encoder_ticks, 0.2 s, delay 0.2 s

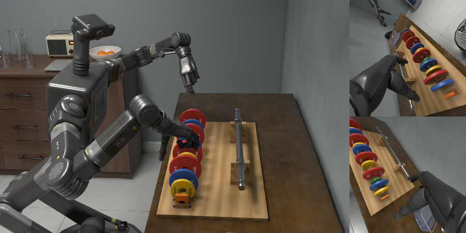R joints 62 70 -18 106 96 -87 -4, 462 -350 259, 2 10 -100, 82 57 7, 96, tips 15 -12 123, 23 106 124, 6 106 125, -10 40 66, -21 39 60. L joints 87 70 -53 111 111 -77 -54, 456 258 240, 35 1 -94, -1 100 0, 96, tips 15 12 123, 23 -106 124, 6 -106 125, -10 -40 67, -21 -39 60. Torso joints 192. Base. Camera 615 -1563 951, -12 90 -42, 99 12 -3
2751,2850,1838,3252,3135,1056,2004,96,15,-12,123,23,106,124,6,106,125,-10,40,66,-21,39,60,3033,2843,1441,3308,3314,1174,1436,96,15,12,123,23,-106,124,6,-106,125,-10,-40,67,-21,-39,60,192,0,0,2048

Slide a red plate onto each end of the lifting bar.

2913,2644,1613,3297,3087,1112,1891,96,15,-12,123,23,106,124,6,106,125,-10,40,66,-21,39,60,3033,2844,1442,3309,3315,1174,1436,96,15,12,123,23,-106,124,6,-106,125,-10,-40,66,-21,-39,60,191,0,0,2048
